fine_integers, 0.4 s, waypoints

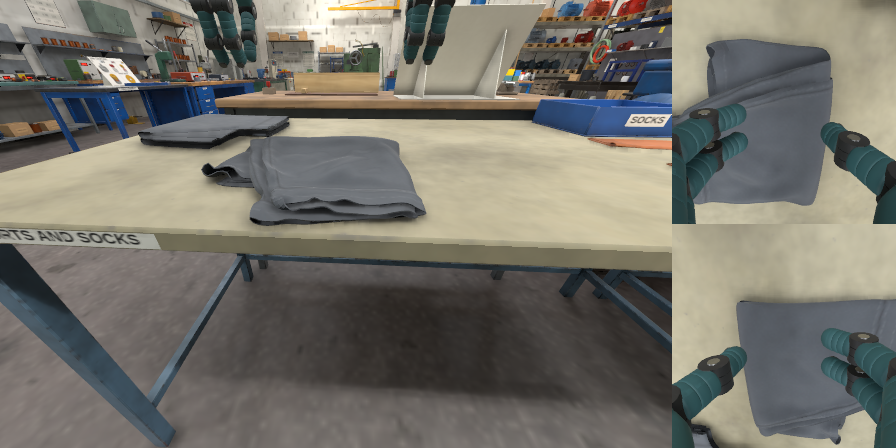R 581 -90 166, 11 1 -99, -99 3 -11, 54, tips 0 -36 146, 12 35 147, -12 35 146. L 587 148 164, 11 0 -99, 99 -4 11, 54, tips 0 36 146, 12 -35 147, -12 -35 147. Base. Head 2 32. Camera 181 2 134, 85 3 -52, 3 -100 0
58084,-9040,16645,-21307,21859,-1003,5411,0,-3620,14568,1152,3466,14659,-1152,3534,14630,58680,14849,16428,22069,21249,1227,5375,0,3595,14577,1151,-3512,14709,-1152,-3468,14697,0,0,0,337,5580

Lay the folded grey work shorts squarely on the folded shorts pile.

58591,-8960,16300,-21344,21903,-949,5432,0,-3671,14565,1152,3495,14661,-1151,3544,14624,59184,14949,16051,22095,21282,1148,5413,0,3562,14575,1152,-3543,14711,-1152,-3501,14700,7464,1539,-217,338,5587
